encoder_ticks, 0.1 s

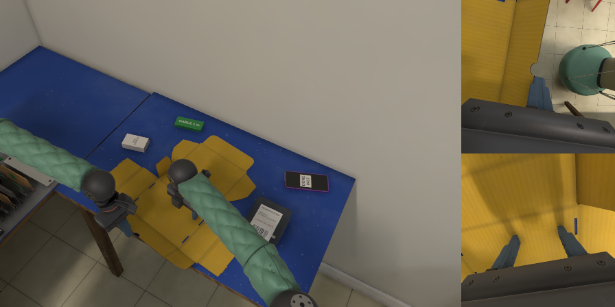R joints 74 28 -90 101 -106 85 -105, 736 -2 15, 1 0 -100, -4 -100 0, 70. L joints 75 50 -94 129 76 -65 -14, 555 79 44, -1 -34 -94, -100 6 -1, 0. Torso joints 659. Base. Camera 247 -460 1154, 53 33 -78, 57 -82 5
2894,2372,1028,3193,846,3019,853,70,2897,2614,978,3516,2916,1310,1887,0,659,0,0,2048

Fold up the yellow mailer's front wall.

2887,2372,1024,3190,844,3011,846,70,2908,2612,988,3510,2931,1304,1880,0,658,0,0,2048
